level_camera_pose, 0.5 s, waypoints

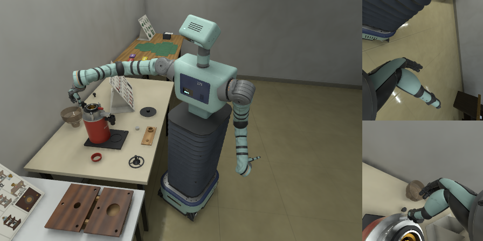R -572 638 940, 1 100 0, -86 1 51, 44, tips 17 7 105, 18 64 105, 3 64 105. L 550 982 866, 89 -7 46, 22 -81 -54, 81, tips 13 10 103, 18 -89 104, 3 -90 105. Base. Camera 1633, 3 62 79, 100 -5 0
R357660485501600500414501551044t500500500i500500500m500500500 L638745467589493546522419446081t500500500i500500500m500500500 B500500500

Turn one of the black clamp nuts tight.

R360660491501600500414501550030t491513499m500499500 L637745467589493546522418446081 B500500499
